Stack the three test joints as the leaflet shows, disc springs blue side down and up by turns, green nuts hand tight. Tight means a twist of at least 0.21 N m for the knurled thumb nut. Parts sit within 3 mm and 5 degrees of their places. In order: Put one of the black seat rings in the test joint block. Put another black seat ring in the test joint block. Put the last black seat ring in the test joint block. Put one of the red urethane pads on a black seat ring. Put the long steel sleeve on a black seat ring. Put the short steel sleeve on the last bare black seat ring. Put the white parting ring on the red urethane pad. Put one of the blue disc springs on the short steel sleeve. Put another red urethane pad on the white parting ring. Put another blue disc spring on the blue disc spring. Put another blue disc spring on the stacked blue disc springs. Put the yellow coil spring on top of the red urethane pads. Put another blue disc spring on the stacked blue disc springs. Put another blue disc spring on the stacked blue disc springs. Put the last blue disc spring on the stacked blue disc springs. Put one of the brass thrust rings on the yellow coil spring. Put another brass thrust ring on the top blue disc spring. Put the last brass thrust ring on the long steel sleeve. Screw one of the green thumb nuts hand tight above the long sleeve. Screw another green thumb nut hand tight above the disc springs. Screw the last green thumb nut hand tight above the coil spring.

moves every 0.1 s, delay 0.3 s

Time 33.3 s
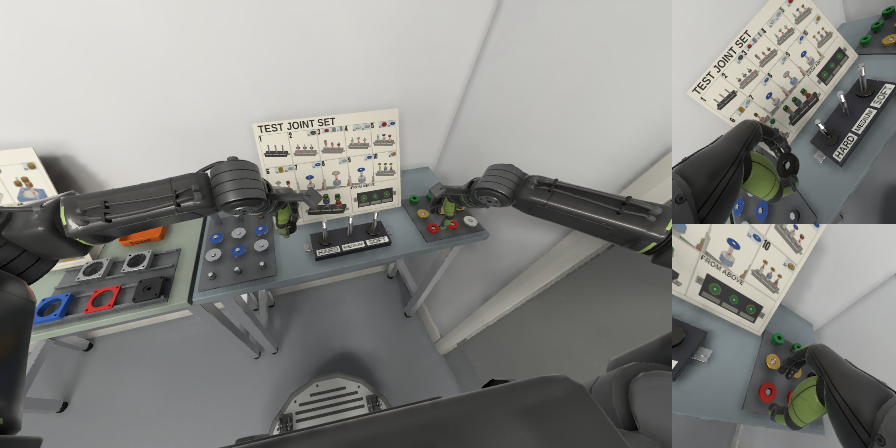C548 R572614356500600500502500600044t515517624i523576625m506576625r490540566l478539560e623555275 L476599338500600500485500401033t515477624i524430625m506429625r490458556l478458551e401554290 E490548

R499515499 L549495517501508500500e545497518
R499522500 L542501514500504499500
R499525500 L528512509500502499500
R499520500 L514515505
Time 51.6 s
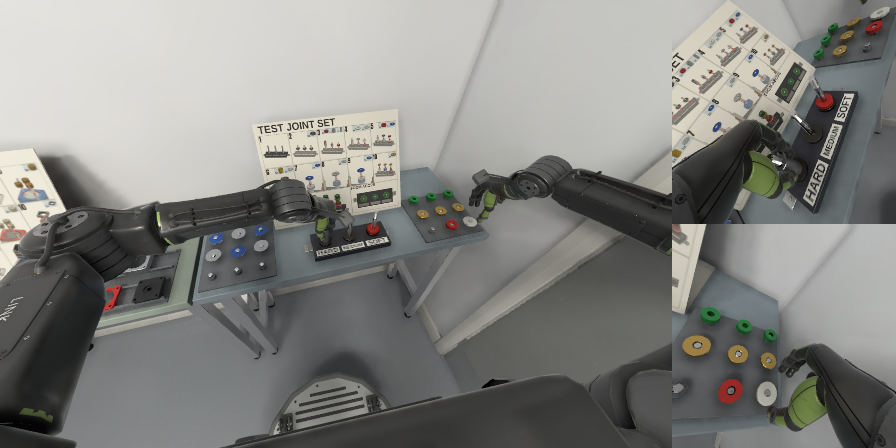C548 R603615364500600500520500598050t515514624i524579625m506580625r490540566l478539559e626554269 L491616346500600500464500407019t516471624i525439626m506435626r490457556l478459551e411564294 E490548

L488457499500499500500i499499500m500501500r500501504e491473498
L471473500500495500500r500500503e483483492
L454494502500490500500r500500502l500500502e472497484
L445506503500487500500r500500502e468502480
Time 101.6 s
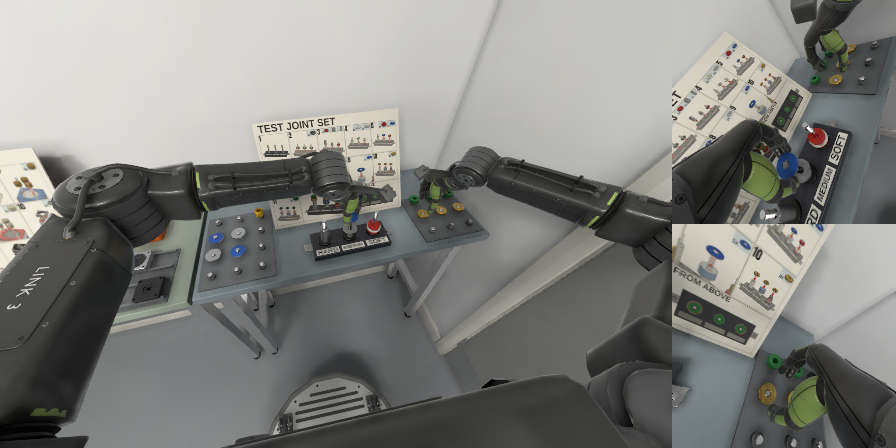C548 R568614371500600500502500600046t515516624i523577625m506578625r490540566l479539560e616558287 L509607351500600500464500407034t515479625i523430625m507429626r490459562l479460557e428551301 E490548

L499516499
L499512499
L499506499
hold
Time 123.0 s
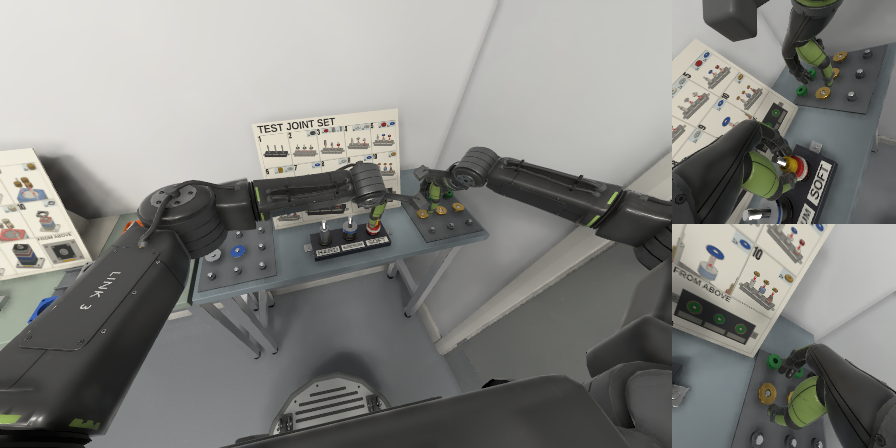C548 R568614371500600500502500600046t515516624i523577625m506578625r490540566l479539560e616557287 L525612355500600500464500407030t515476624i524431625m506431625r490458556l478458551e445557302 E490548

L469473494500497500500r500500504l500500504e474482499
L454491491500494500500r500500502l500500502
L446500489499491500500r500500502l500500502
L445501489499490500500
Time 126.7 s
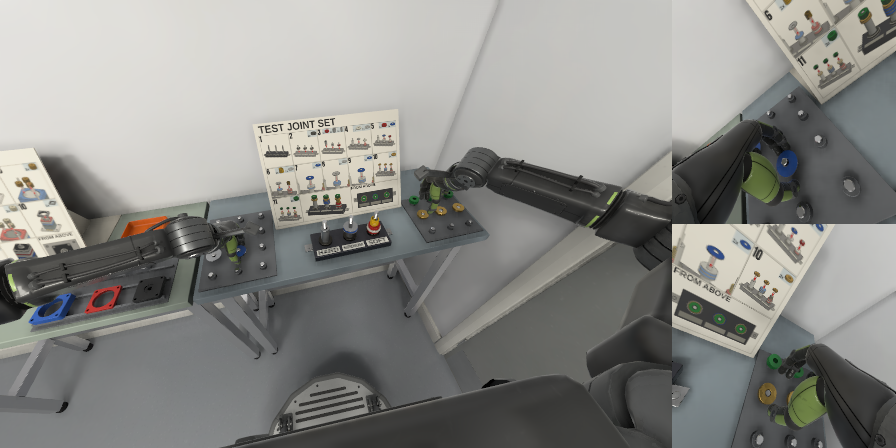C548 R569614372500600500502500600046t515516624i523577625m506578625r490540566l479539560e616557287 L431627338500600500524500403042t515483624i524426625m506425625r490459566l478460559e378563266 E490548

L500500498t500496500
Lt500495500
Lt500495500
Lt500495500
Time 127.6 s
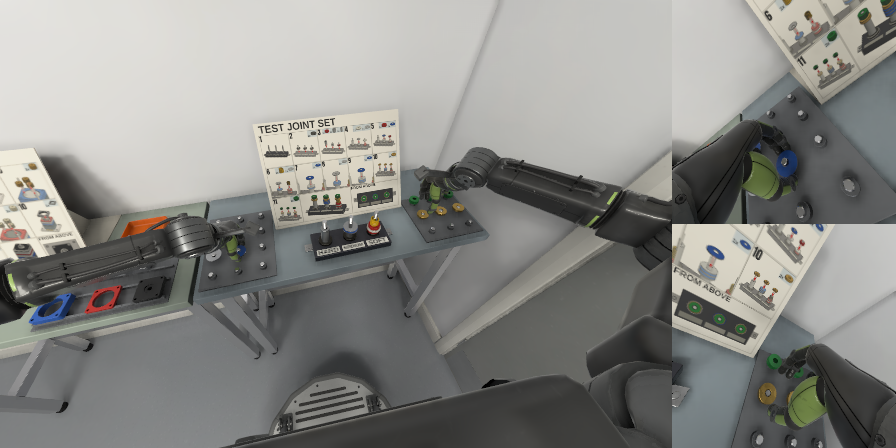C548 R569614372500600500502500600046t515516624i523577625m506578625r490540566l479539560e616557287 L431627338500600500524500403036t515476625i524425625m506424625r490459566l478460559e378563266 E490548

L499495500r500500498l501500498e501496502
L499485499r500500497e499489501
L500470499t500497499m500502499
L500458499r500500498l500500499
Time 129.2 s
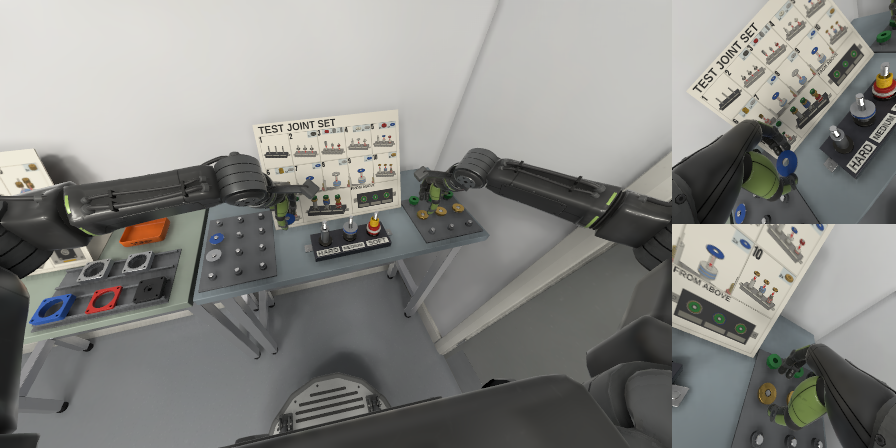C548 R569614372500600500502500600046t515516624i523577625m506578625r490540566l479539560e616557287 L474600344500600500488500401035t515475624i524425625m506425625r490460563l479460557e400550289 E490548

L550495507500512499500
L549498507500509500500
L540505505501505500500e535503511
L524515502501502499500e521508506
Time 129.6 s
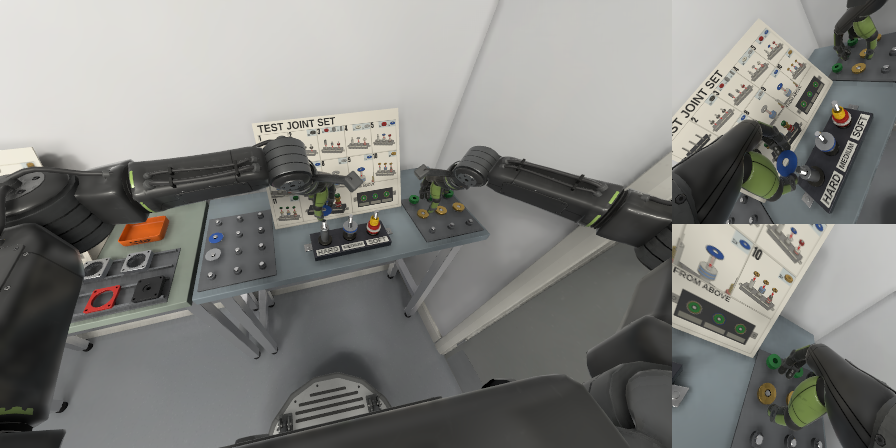C548 R569614372500600500502500600046t515516624i523577625m506578625r490540566l479539560e616557287 L496597348500600500469500405035t515475624i524425625m506425625r490460563l479460557e416549297 E490548

L509518501e509510502
L501514500
L499505499
hold
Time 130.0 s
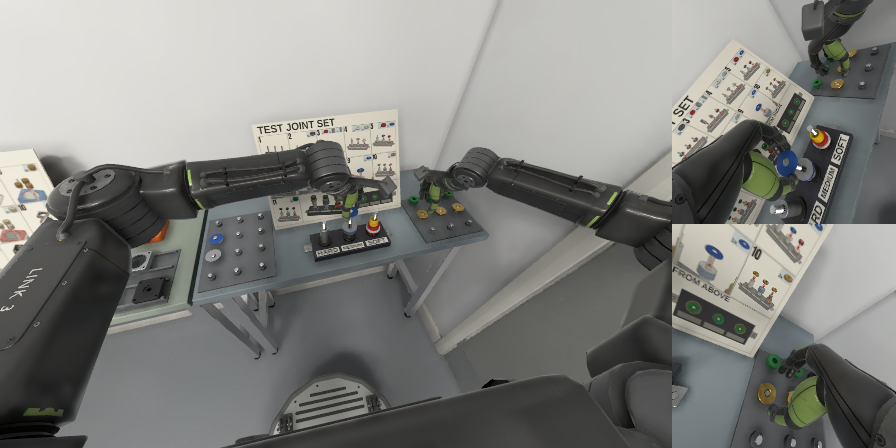C548 R568614371500600500502500600046t515516624i523577625m506578625r490540566l479539560e616557287 L508603350500600500464500407035t515475624i524425625m506425625r490460563l479460557e426552300 E490548

hold
hold
hold
hold
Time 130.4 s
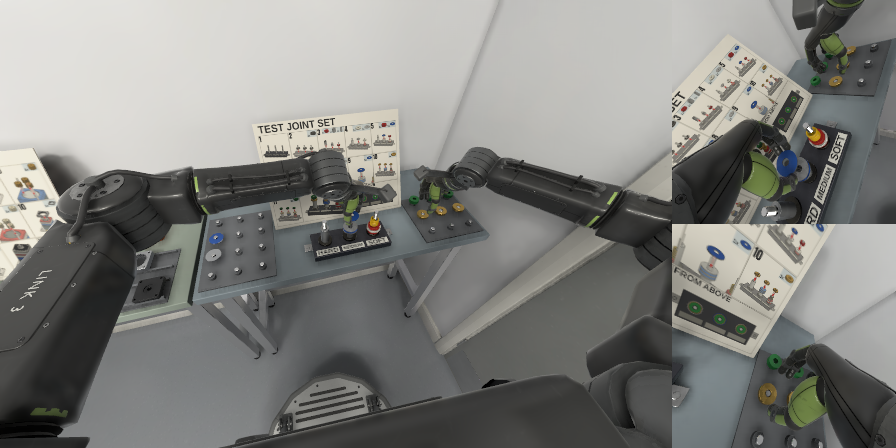C548 R568614371500600500502500600046t515516624i523577625m506578625r490540566l479539560e616557287 L508605350500600500464500407035t515475624i524425625m506425625r490460563l479460557e427553300 E490548

hold
L498498499
hold
L498499499
L498501498
L499503498
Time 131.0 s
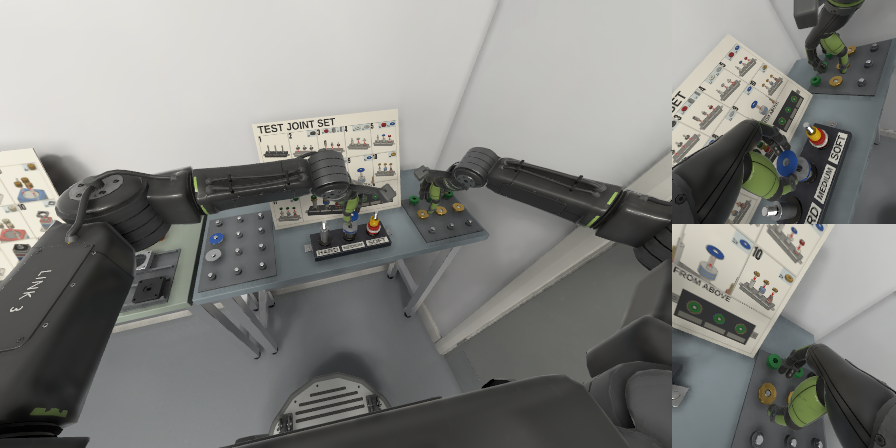C548 R568614371500600500502500600046t515516624i523577625m506578625r490540566l479539560e616557287 L508604350500600500464500407035t515475624i524425625m506425625r490460563l479460557e426553300 E490548

L500504499
L500506499
L499509499
L499512499
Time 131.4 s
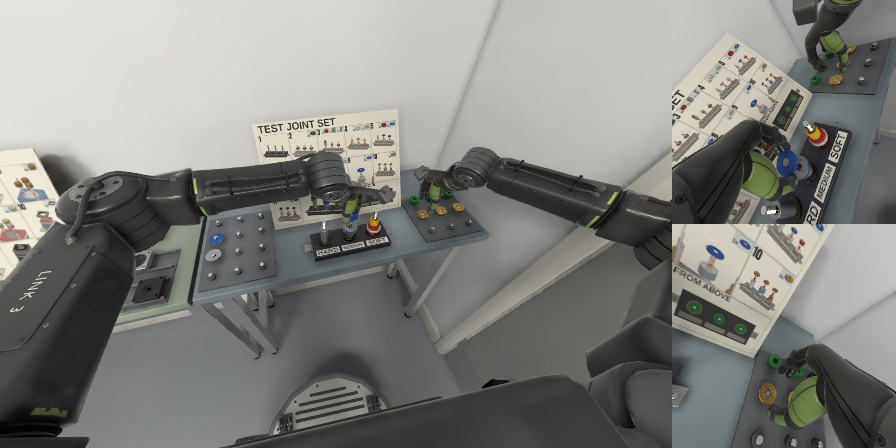C548 R569614371500600500502500600046t515516624i523577625m506578625r490540566l479539560e616557287 L508606350500600500464500407035t515475624i524425625m506425625r490460563l479460557e426554300 E490548

L499513499
L499512499
L499509499
L499505499
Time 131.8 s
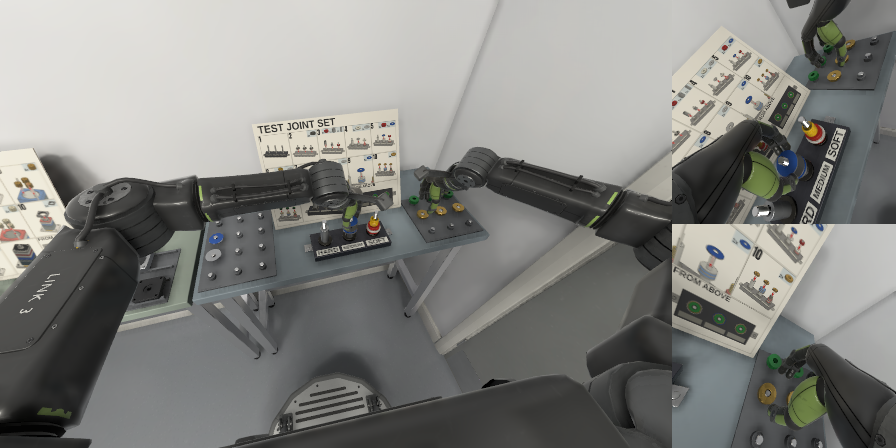C548 R569614371500600500502500600046t515516624i523577625m506578625r490540566l479539560e616557287 L508611350500600500464500407035t515475624i524425625m506425625r490460563l479460557e427557300 E490548

Lt500498500
hold
hold
L499501499t500499500
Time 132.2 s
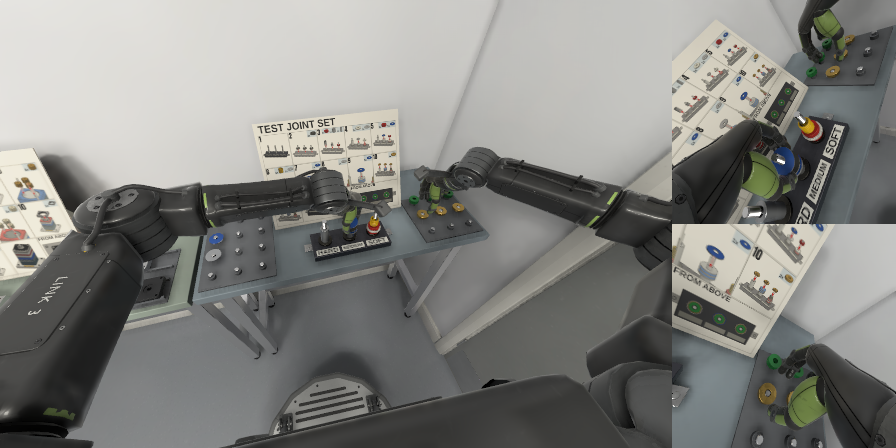C548 R569614372500600500502500600046t515516624i523577625m506578625r490540566l479539560e616557287 L508614350500600501464501407031t515473624i524426625m506426625r490460563l479460557e427559300 E490548

L499499499t500500499
L499486499t500502500i500498500m500498500
L498470499t500504500i500496500m500496500e499481501
L491459498t500511500i500492500m500492500r500500501
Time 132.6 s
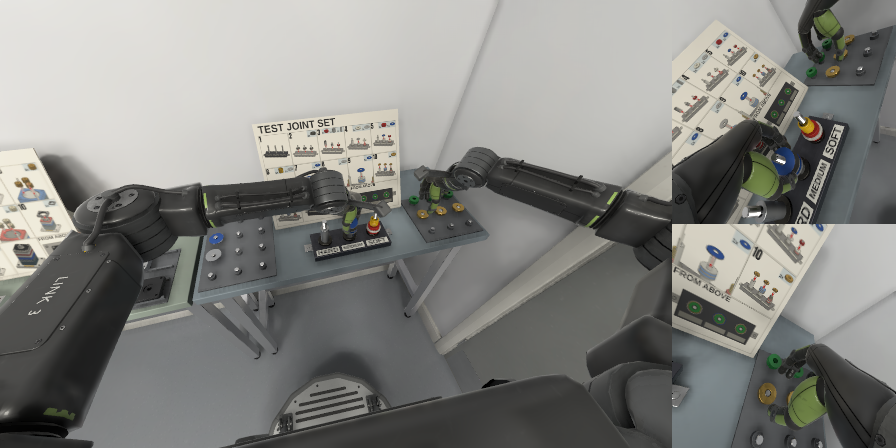C548 R569614372500600500502500600046t515516624i523577625m506578625r490540566l479539560e616557287 L508614350500600500464500407032t515473624i524426625m506426625r490460563l479460557e427559300 E490548

L481459495t500511500i500494500m500496500r500500502l500500502
L465475492500496500500i500498500
L451493490500491500500r500500502
L444503489499488500500l500500501e460498483
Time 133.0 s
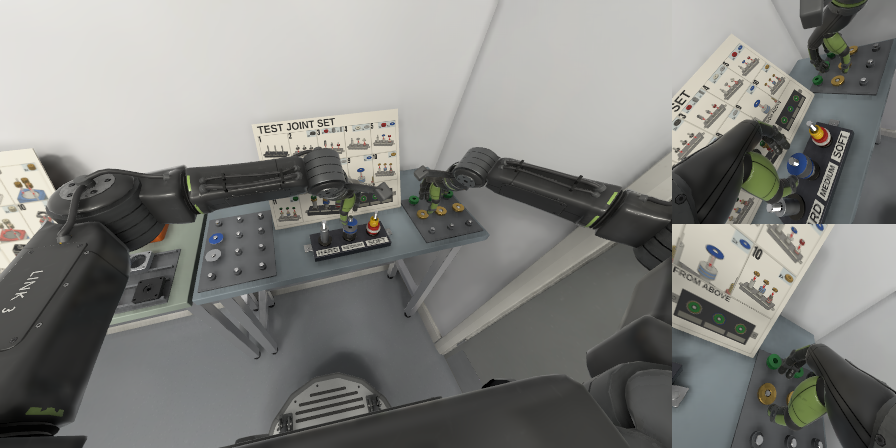C548 R568614371500600500502500600046t515516624i523577625m506578625r490540566l479539560e616557287 L504599349500600501464501407047t515482624i524420625m506420625r490460564l479460557e422550299 E490548

L443505489499486500500r500500501
L444507489500486500500
L445508489500486500500
L445511489499486500500e465504474
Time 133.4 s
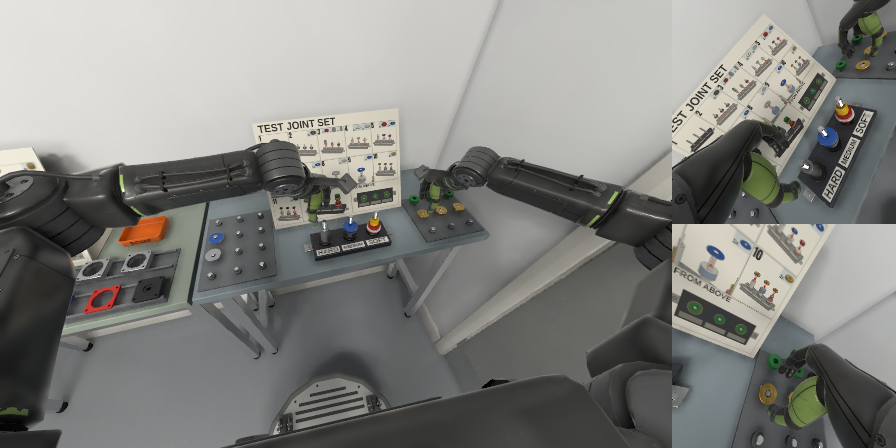C548 R569613371500600500502500600046t515516624i523577625m506578625r490540566l479539560e616557287 L482598345500600500481500402050t515485624i524420625m506420625r490460565l479460559e405548292 E490548

L445512490499486500500e469503474
L445512490500486501500e471505471
L445512489500486501500e471506469
L445511489500486500500e474504468
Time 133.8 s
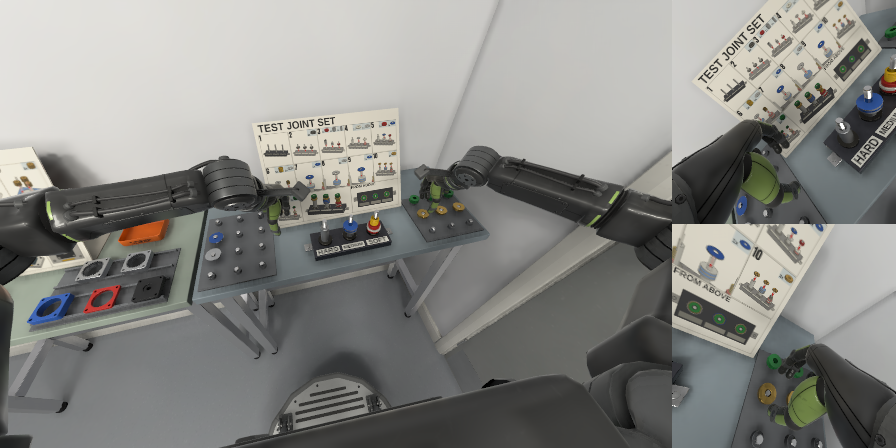C548 R569614372500600500502500600046t515516624i523577625m506578625r490540566l479539560e616557287 L458603341501600500502500400050t515485624i524420625m506420625r490460566l479460559e389551281 E490548

L445512489500486500500
L445512489500487500500
L447513490499489500500
L458519493
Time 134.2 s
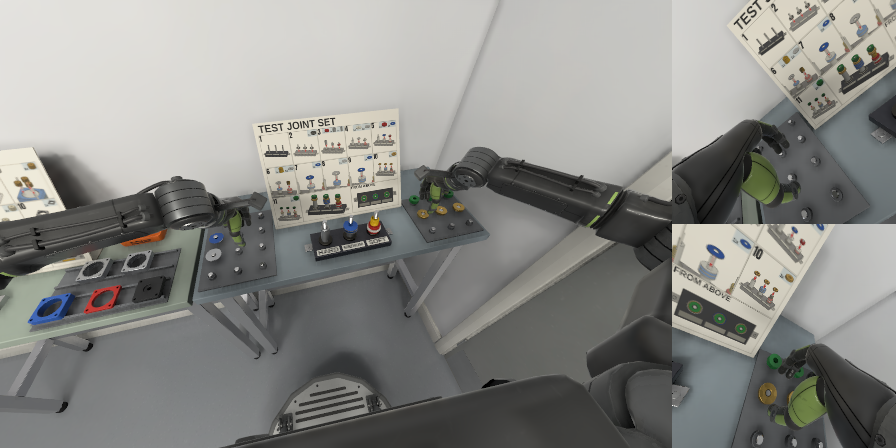C548 R569614372500600500502500600046t515516624i523577625m506578625r490540566l479539560e616557287 L434609337501600501523501403050t515485624i524420625m506420625r490460566l479460559e378554267 E490548

L472527495500498501500
L486529497
L496526498e501506501
L500518499e501504502
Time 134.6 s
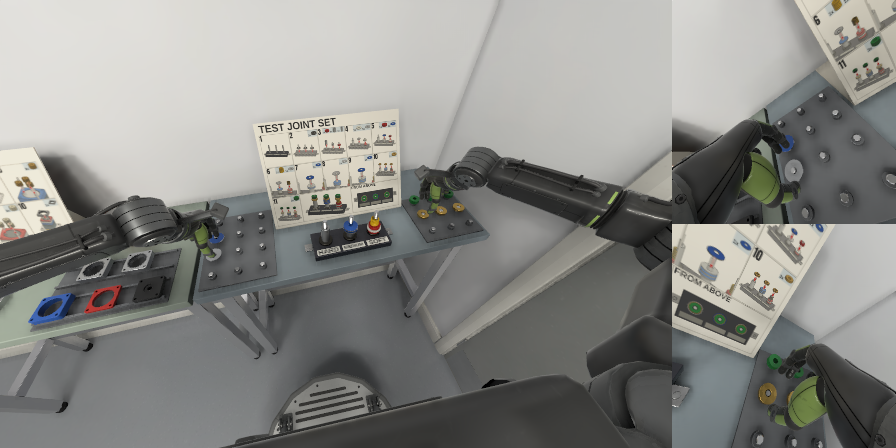C548 R569614372500600500502500600046t515516624i523577625m506578625r490540566l479539560e617557287 L416618334500600500532500405050t515485624i524420625m506420625r490460566l479460559e372557255 E490548

L501508499
L500503499
hold
hold
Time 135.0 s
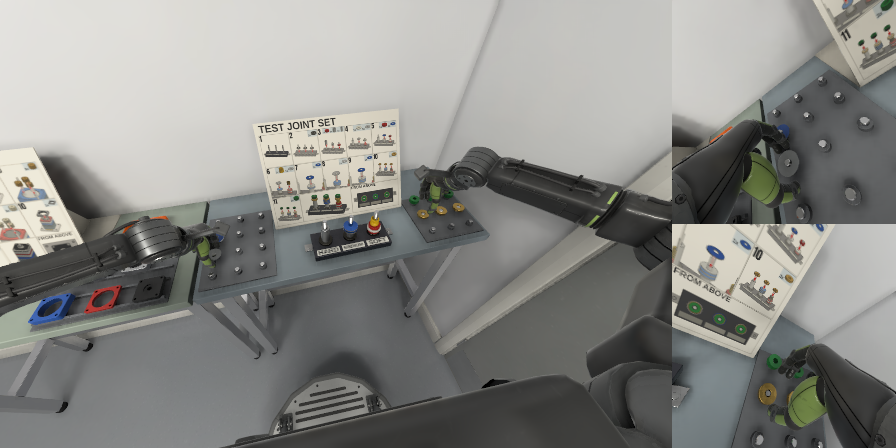C548 R569614372500600500502500600046t515516624i523577625m506578625r490540566l479539560e616557287 L415626333500600500532500405050t515485624i524420625m506420625r490460566l479460559e372560255 E490548

hold
hold
hold
L501499499
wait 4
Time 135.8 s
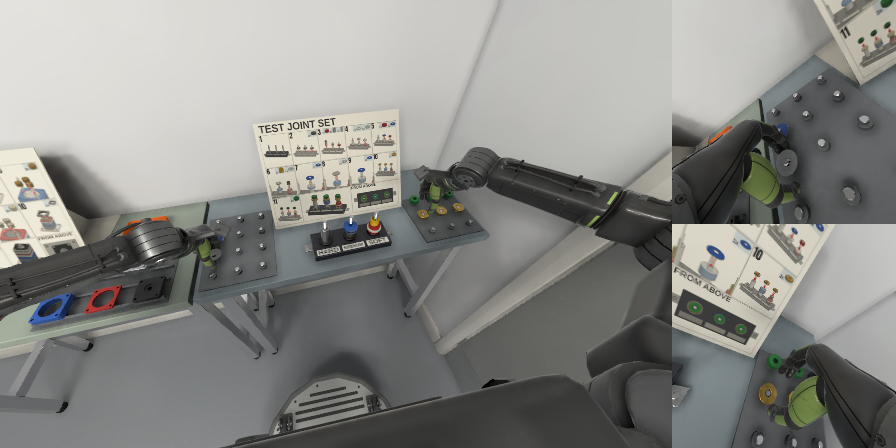C548 R569614372500600500502500600046t515516624i523577625m506578625r490540566l479539560e617557287 L415626334500600500532500405050t515485624i524420625m506420625r490460566l479460559e372560255 E490548

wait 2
L500498500t500495500i500505500m500505500
L500498501
Li500505500m500505500
Lt500496500i500505500m500505500
Li500505500m500505500
Lt500497500i500505500m500505500
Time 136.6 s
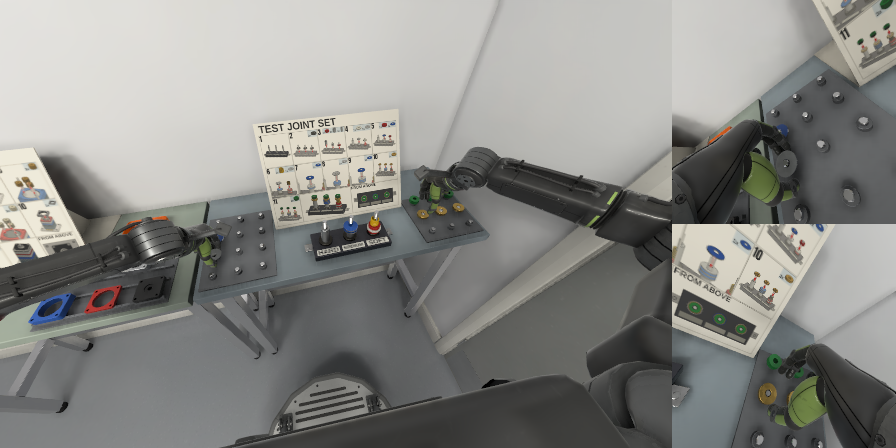C548 R569614372500600500502500600046t515516624i523577625m506578625r490540566l479539560e616557287 L415626334500600500532500405041t515481624i524425625m506425625r490460566l479460559e372560256 E490548

Lt500497500i500501500m500499500
Lt500496501
Lt500498500i499503499m500503499
Lr500500498l500500499
Li499505499m500505499l500500498
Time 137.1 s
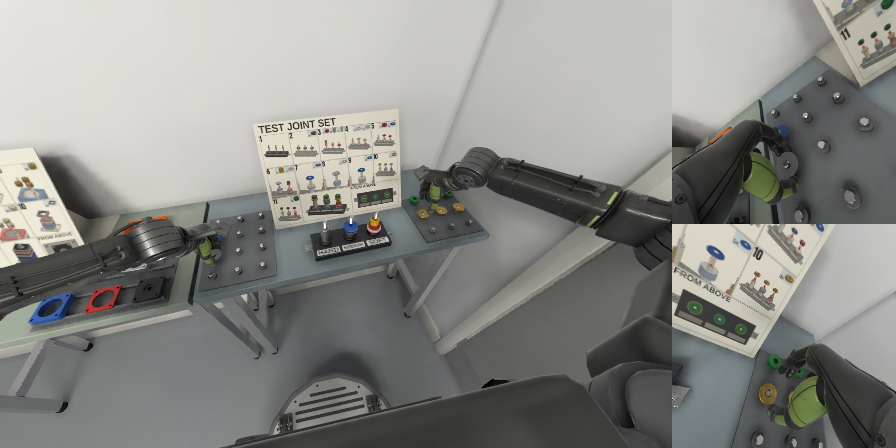C548 R569614372500600500502500600046t515516624i523577625m506578625r490540566l479539560e617557287 L415626334500600500532500405036t515478624i524428626m506427626r490460566l479460559e372560256 E490548

Li500504500r500500498
Lt500498500r500500498
hold
hold
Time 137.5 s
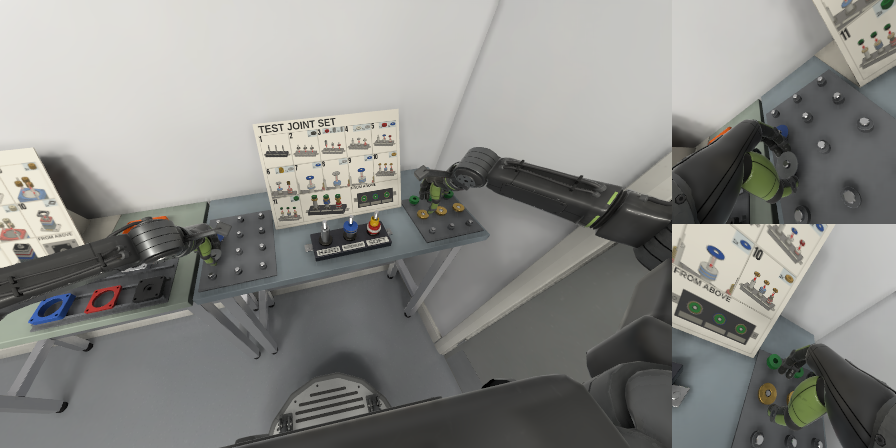C548 R569614372500600500502500600046t515516624i523577625m506578625r490540566l479539560e617557287 L415626334500600500532500405035t515478624i524429625m506428625r490460564l478460558e372560256 E490548

L500497498
L500488498
L500477498
L501464498t500498499
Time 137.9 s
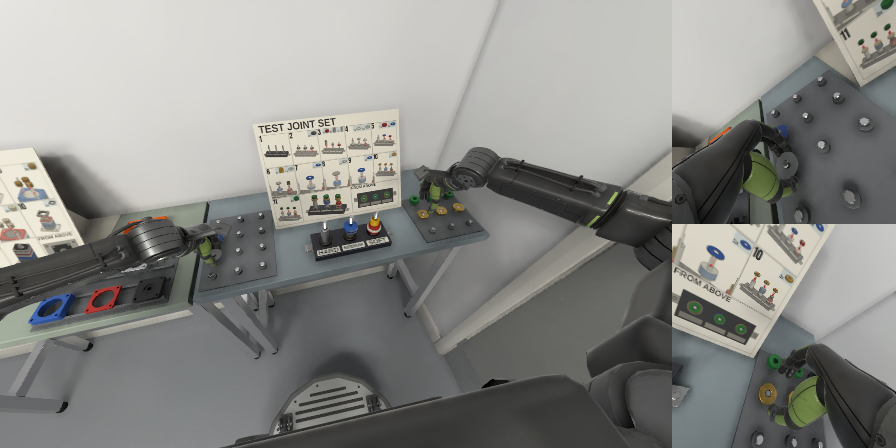C548 R569614372500600500502500600046t515516624i523577625m506578625r490540566l479539560e617557287 L415626334500600500532500405035t515478625i524429626m506428625r490460563l478460557e372560256 E490548

L505456500t500497499i500502499m500502500l501500499
L517460503500501500500t500495500i500505500m500503501r500500504l501501503e504483512
L517478503t500497500m500503500e505490512
L508493501t500497500m500504500
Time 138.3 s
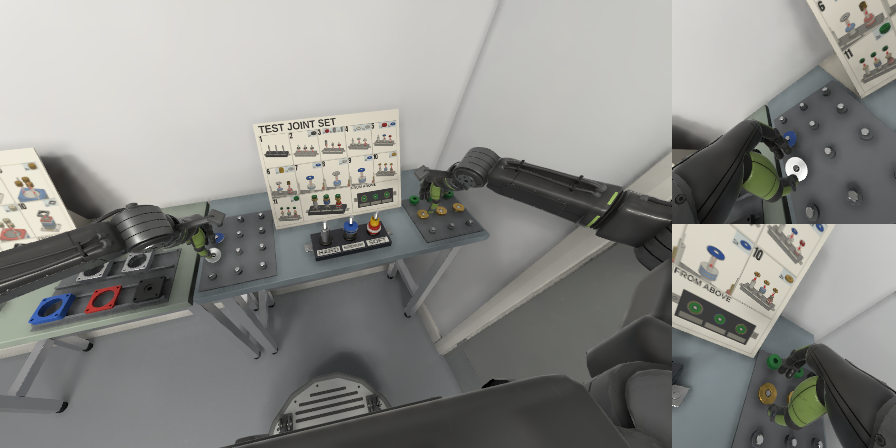C548 R569614372500600500502500600046t515516624i523577625m506578625r490540566l479539560e617557287 L416612334500600500533501405028t515475624i524433625m506432625r490460563l479460557e371555255 E490548

Lt500496500i500505500m500505500
Li500505500
Lt500497500i500505500m500504500
Lt500497500i500506500m500505500
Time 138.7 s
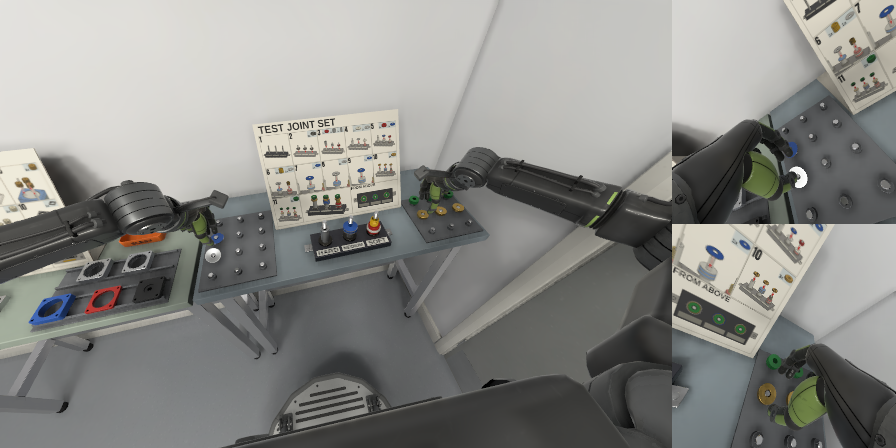C548 R569614372500600500502500600046t515516624i523577625m506578625r490540566l479539560e616557287 L421607335500600500532500405019t515471624i524438625m506436625r490460566l479461560e373553258 E490548

Lt500496500i500506500m500505500
Li500506500m500505500
Lt500496500i500505500m500505500
Lt500496500m500505500
